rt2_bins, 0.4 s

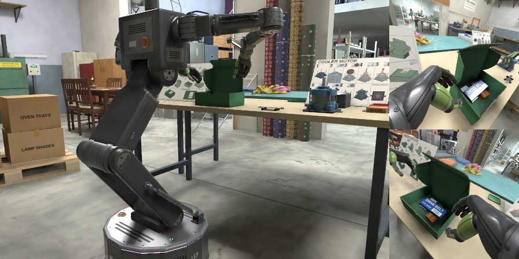R 494 -133 956, -6 40 -91, 94 34 9, 42, tips 15 18 124, 21 75 125, 4 75 126, -13 76 122, -28 78 109. L 540 193 937, -13 -74 -66, -96 26 -10, 41, tips 15 -19 124, 21 -75 125, 4 -75 125, -12 -76 122, -28 -78 110. Base. Camera -918 -1080 968, 74 65 -18, 66 -75 -1

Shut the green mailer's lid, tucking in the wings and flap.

0 191 111 143 151 120 131 143 128 128 128 128 128 128 128 128 128 128 128 128 128 128 128 166 120 144 158 109 129 144 128 128 128 128 128 128 128 128 128 128 128 128 128 128 128 128 128 128
